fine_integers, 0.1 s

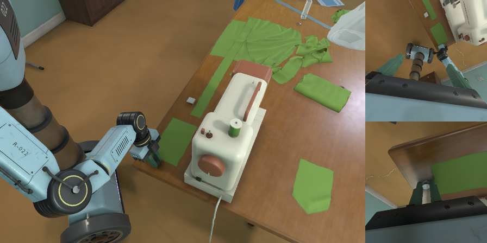R 377 -239 15, 22 -22 -95, 71 70 0, 18. L 420 -34 560, 0 0 -100, 0 -100 0, 110. Camera 343 -701 834, 18 58 -79, 95 -32 -2
37662,-23945,1494,10917,26209,-1737,1802,42007,-3441,56013,31411,7,2,11000

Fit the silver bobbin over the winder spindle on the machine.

37270,-23848,2895,10928,26254,-1864,0,42031,-3478,56010,31414,5,0,11000
